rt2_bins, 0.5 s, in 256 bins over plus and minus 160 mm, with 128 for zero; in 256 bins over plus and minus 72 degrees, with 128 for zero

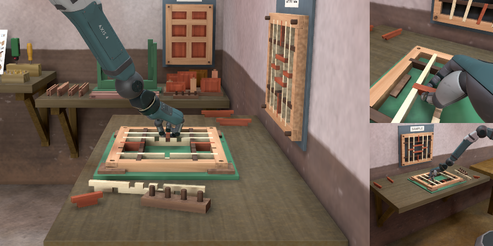R 586 492 35, -7 55 -83, 100 4 -6, 1, tips 15 34 124, 16 55 125, 7 45 63. Base. Camera 637 -988 413, 0 97 -22, 100 0 1

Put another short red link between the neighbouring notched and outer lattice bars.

0 128 125 123 128 128 128 255 128 128 128 128 128 128 128 128 128 128 128 128
